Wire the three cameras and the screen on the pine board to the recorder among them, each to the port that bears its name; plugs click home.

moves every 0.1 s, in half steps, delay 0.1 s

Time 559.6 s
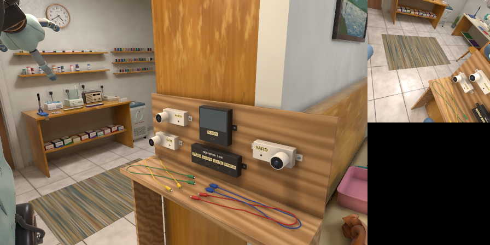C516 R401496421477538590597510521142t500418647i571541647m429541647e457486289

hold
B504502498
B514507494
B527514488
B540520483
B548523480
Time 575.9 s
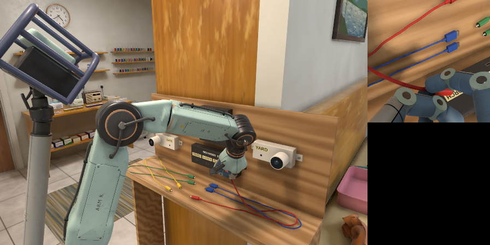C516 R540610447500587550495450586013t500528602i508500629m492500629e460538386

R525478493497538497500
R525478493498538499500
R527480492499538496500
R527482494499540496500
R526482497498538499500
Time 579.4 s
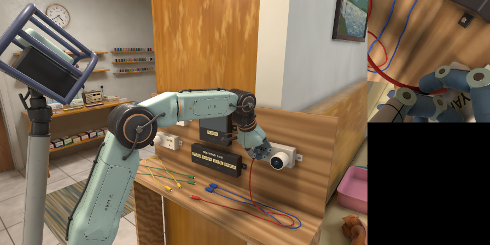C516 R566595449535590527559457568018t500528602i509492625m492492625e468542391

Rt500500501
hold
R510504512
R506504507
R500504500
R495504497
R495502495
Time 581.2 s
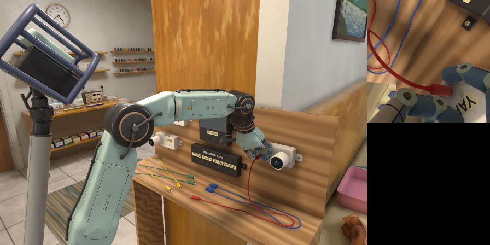C516 R565596448535590526559457568041t500528601i525514640m475514640e466541390

Rt500500501i495498504m505497504
Ri497499504m503498504
Rt500500502
hold
hold
R483480492t500477521i505503487m496503486
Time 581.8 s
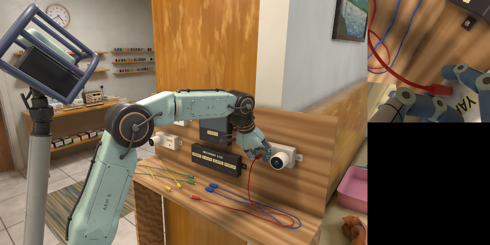C516 R565596448535590526559457568038t500529602i523513646m477513647e466541390

R465462487500498500500t500453530i505503486
R456470490500486500500i504503488m496503488
R456492500499472502500i497499496m503498496
R462510506499464502500t500488503i492496499m508495499
R463518510501462502500t500492501i490494500m510494500
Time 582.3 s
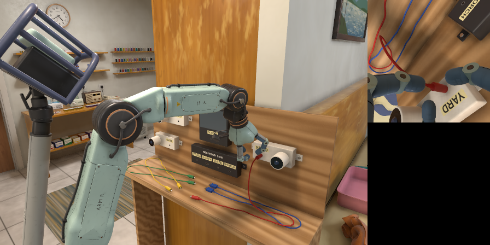C516 R556590446532590530552457574034t500484632i526515633m474515633e459538386

R465524514501460502500t500495500i496497500m505497500
R467526516499460502500t500502500i496497500m504498500
R469530517499462504500t500508498i497498497m503498497
R470532519499460504500t500504500i498499500m502499500
R472534518499460502500t500504497i491495495m509495495
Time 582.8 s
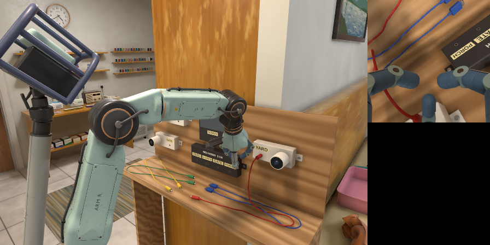C516 R546597450518591538523458588022t500481632i517509632m484509632e458538386

R474534518501462502500t500498501i501501501m499500501
R474536518501462502500t500499501i501501501m499501501
R474536520499462502500
R477538521499460502500
R477538521499460504500
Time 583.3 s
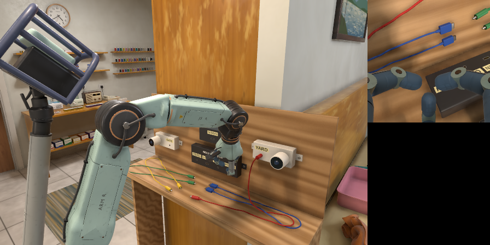C516 R539606455501591541491459591019t500482632i515509632m485509632e462539388

R479538521499462504500
R481536522501462502500
R481538522501462502500
R483538521499462502500
R487538520499462502500
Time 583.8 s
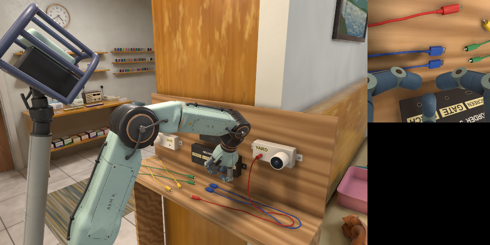C516 R532617461484591538459459582019t500482633i516509632m485509632e469543393

R489538522501462502500
R493534521501462502500
R497530518499464502500
R500524516499470502500
R503518512501478502500
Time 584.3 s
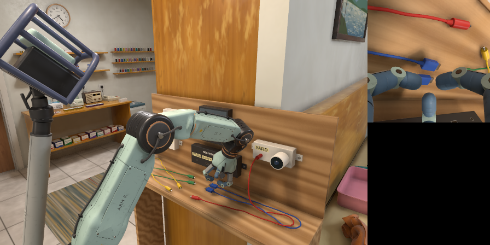C516 R529626466470591529434458563019t500482633i516509632m485509632e478550400

R502508506
R501502502500496500500
hold
hold
Rt500505504
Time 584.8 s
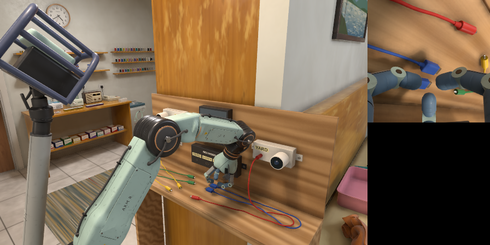C516 R530628468466591525428458555019t500482633i516509632m485509632e481553403

Rt500513504
Rt500519496
Rt500524484
Rt500524482
Rt500521480
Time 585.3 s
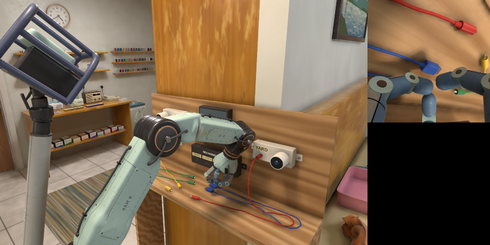C516 R530628468466591525428458555008t500501630i516509632m485509632e481553403

Rt500518480
Rt500513484
hold
hold
R500504500502506501500
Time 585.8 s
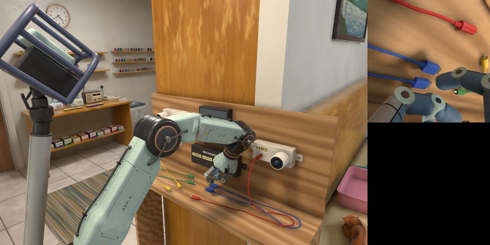C516 R530628468466591525428458555026t500528603i516509632m485509632e481553403

R499510498505514505500
R499516498508520508500
R499520498510522507500
R499522498511524509500
R499524498511526509500
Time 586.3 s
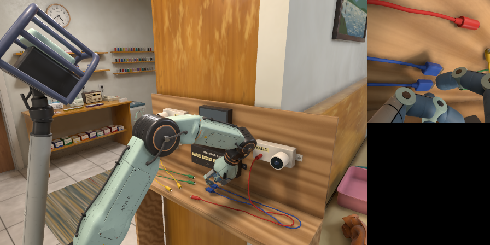C516 R529632468466587535438451562027t500529602i516509632m485509632e480552401

R499528498508522508500
R498530499508518506500
R500528500t500499499
R500524500502504501500
R500516500
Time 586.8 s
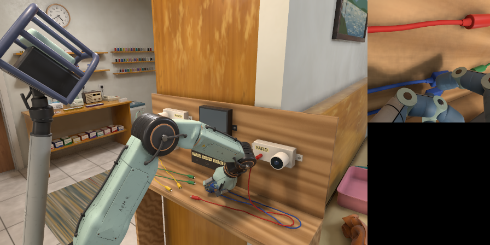C516 R529639468468582547453443567027t500529602i516509632m485509632e480551399

hold
Rt500501501
hold
Ri491495502m509495502
Ri490494499m510494499
Ri488493494m512493494
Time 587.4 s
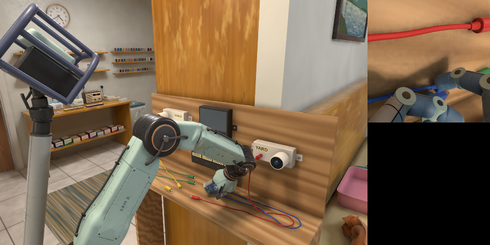C516 R529641468468582548454442567022t500529602i512507634m488507634e481551399

Ri487492490m514492490
Rt500499499i485493487m515493487
Ri488496491m513494489
Ri489497491m511496491
Rm511497491
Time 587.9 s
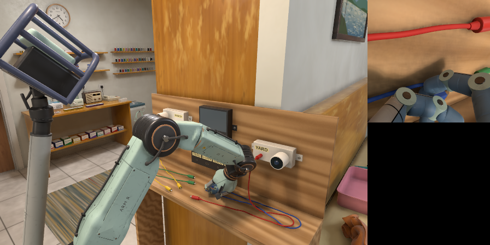C516 R529641468468582548454442567010t500528601i506499629m494500629e481551399

Rt500500501
hold
hold
R500492500
R500484500
Rt500500499
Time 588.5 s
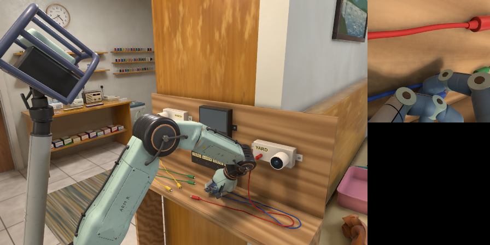C516 R529639468468582548454442567010t500528602i506498628m494499629e481551399

R500496500
Rt500500499
hold
Ri488499500m511498500
Rt500500501i505509509m494508509
Ri508510509m491510509
Ri512511509m488511509
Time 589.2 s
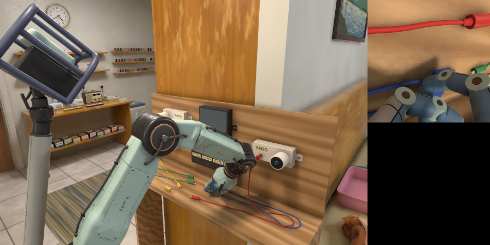C516 R529638468468582548454442567010t500528601i506499633m494500634e480551399

Ri511507508m489507508
Ri509506506m492505506
Rt500500499i510506506m493504505
Ri511506505
Ri510505505
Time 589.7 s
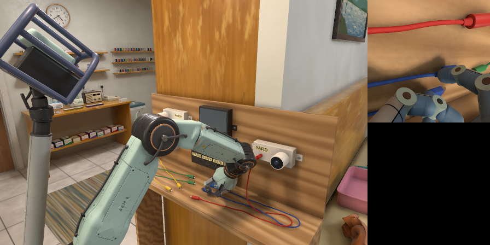C516 R529638468468582548454442567033t500528602i520512644m480512645e480551399

Ri504502503
Ri498499500
Rt500500501i495498499
hold
hold
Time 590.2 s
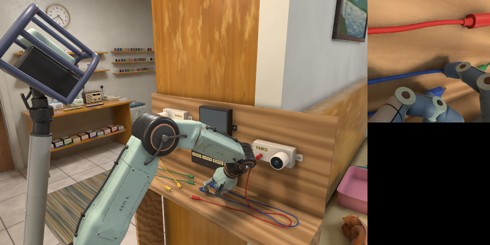C516 R529638468468582548454442567040t500528601i526515647m477513646e480551399

R495478495498498499500t500490512i508504495m491505496
R492456492497496497500t500463528i504502485m495503486
R492444492494488493500t500456528
R494446493489480491500i498499491m502499491
R500462500487478489500t500483506i493496497m507496497
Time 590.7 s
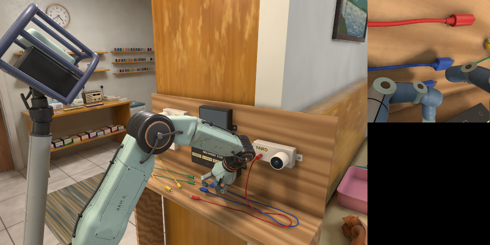C516 R528631466468584545450445567025t500499626i527515635m473515636e477548397

R505486505487478489500t500488502i489494499m510494499
R512508511489482491500t500492501m510494500
R512518513492488494500t500496501i496497500m505497500
R507516509495494497500t500505500i501500500m500500499
Rt500510497i497498497m503498496
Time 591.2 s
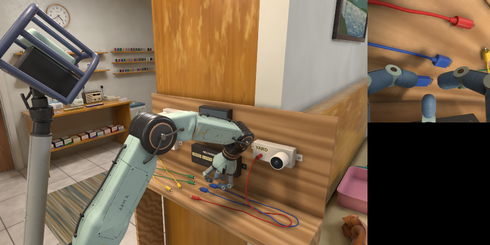C516 R530628468469590530434457562026t500476633i517510632m483510633e479551401

Rt500504500i498499500m501499500
Rt500503497i492496496m508495496
Rt500498501i501501501m499501501
Ri501501501m499501501
hold
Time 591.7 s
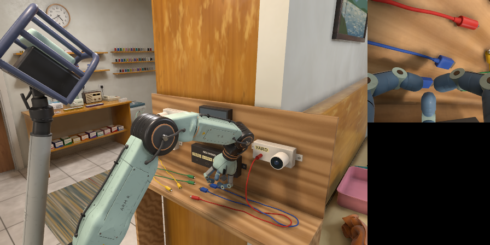C516 R530629468469591529433458561014t500484631i513508630m487507630e479551402

hold
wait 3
Rt500511507
Rt500516501
Rt500522491
Rt500524483
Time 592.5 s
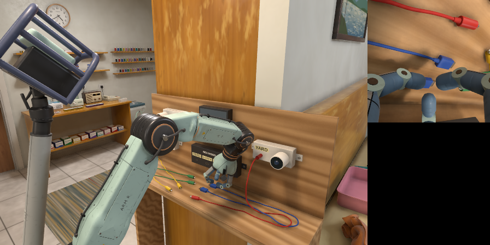C516 R530629468469591529433458562014t500490637i515509632m485509632e479551402

Rt500523481
Rt500520480
Rt500516481
hold
hold
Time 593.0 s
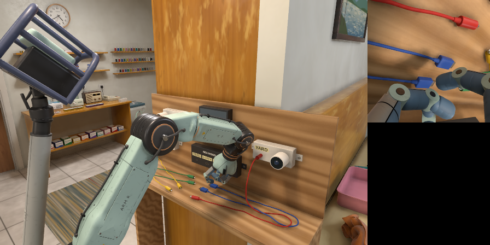C516 R530629468469591529433458562024t500524609i515509632m485509632e479551402

R488516503504498505500
R478532504507494509500
R474544505508494508500
R476548505507496509500
R484540502504496505500
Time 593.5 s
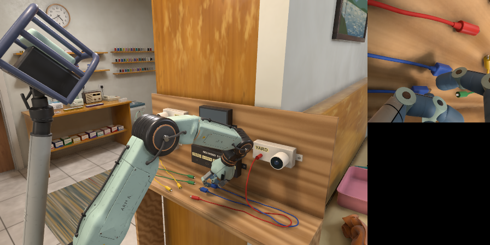C516 R526635469464588531434453558027t500529602i515509632m485509632e480552402

R494530502502498501500
R498516501
Rt500500499
hold
hold
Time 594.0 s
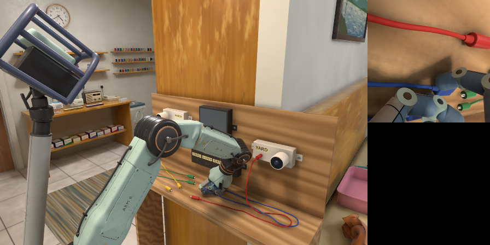C516 R524641469462586533434450556027t500528602i515509632m485509632e481553403

Ri491495502m509495502
Ri489493496m512493496
Rt500500501i488493495m512493495
Ri487492490m513492490
Ri486493489m514493488
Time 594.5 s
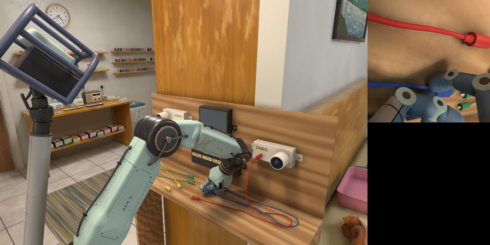C516 R524641469462586533434450556015t500529602i509503632m492503632e481553403

Ri485495488m515495487
hold
Rt500500499i486499490m514499489
Rm514499490
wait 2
R496482501500502500500
R493464504500506500500
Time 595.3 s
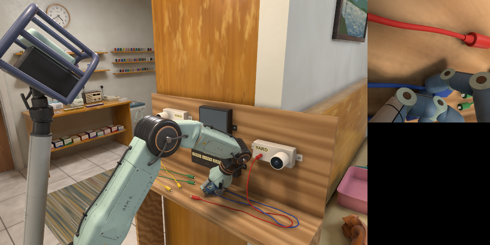C516 R524641469462587533434450556014t500529601i508500629m492499629e481553403

R489462505500518500500
R487470506499528498500
R486474508499534498500
R484478511498538499500
R484484509498538499500
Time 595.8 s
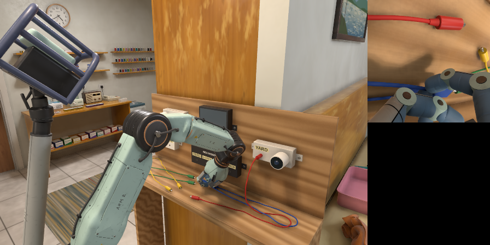C516 R521633471470587539445451568013t500528602i508500629m492499629e474547399

R482486509499538496500
R482486511499538496500
R482488511499538498500
R485490513498536499500
R485490513498538499500
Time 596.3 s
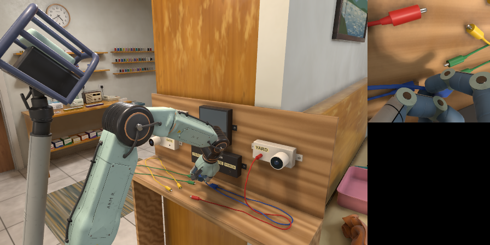C516 R517629474487588545471453583014t500529601i508500629m492499629e464541393

R485492513499538498500
R485494513499538498500
R485494513499536496500
R485496515499538496500
R487496514498538499500
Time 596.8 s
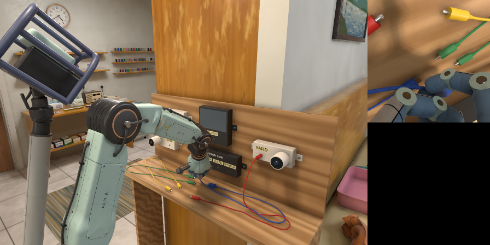C516 R514627478505589545501454589013t500528602i508500629m492499629e457538388

R488496516498540499500
R490496515499540498500
R490496515499538498500
R492498517499538498500
R495498518499538498500
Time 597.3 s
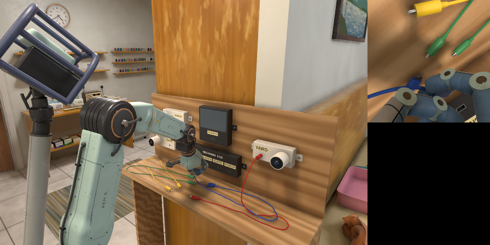C516 R511626481523589539531455584014t500529601i508500629m492499629e455537388

R497500519498538499500
R502500520498536499500
R506500521499528498500
R510500520499520498500
R508500512
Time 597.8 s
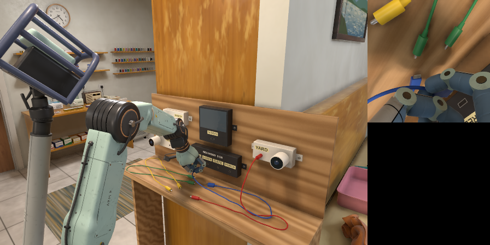C516 R511626487535589529555456571013t500528602i508500629m492499629e456539394

hold
R499498498502500499500
hold
R500500500
R502500501
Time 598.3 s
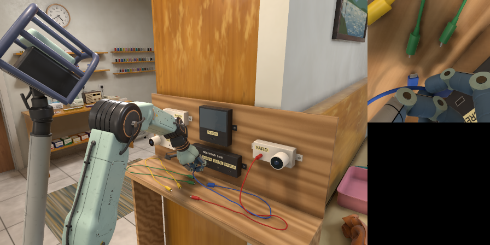C516 R512626488537589527558455568014t500529601i508500629m492499629e457540395

R505494503503500503500
R509486502505502509500
R511482503507502510500
R510482506509500510500
R509490504
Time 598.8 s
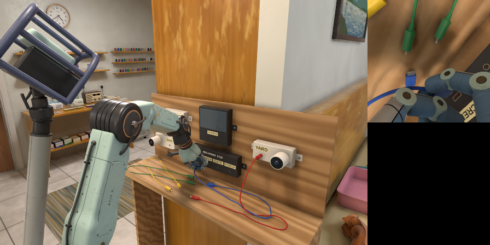C516 R514623489533590530561456566013t500528602i508500629m492499629e457540395

R509498504
R511504503
R511504503
R511504501
R509504502
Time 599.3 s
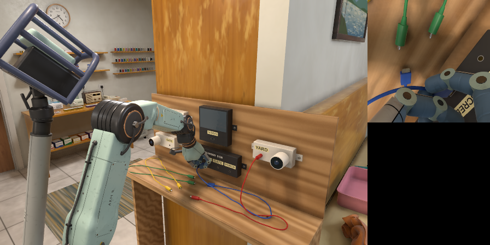C516 R516623490531590532561456565014t500529601i508500629m492499629e458541396

R508502506
R507500510
R510500512
R513500515
R513500517
